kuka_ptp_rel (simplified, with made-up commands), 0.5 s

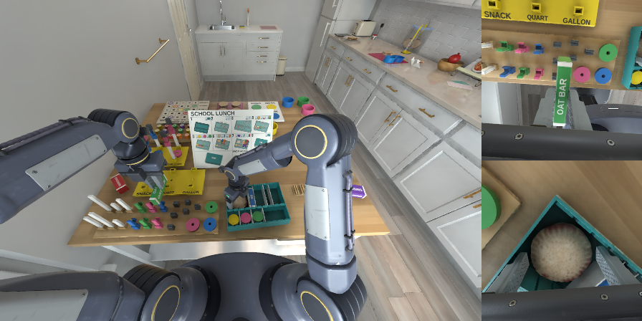R joints -29 47 2 105 -28 42 4, 398 3 32, 0 -1 -100, 77 -64 0, 90. L joints -15 -4 -7 109 -21 78 12, 337 260 260, -1 0 -100, -1 -100 0, 17. Torso joints 542. Base. Head -2 49. Camera 51 -1 693, 66 -2 -75, -3 -100 0

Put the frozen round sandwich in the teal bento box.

R: PTP_REL {A1 -0.18, A2 -2.36, A3 0.81, A4 -0.37, A5 0.99, A6 2.88, A7 -0.76}
R: GRIP(87.3)
L: GRIP(14.1)
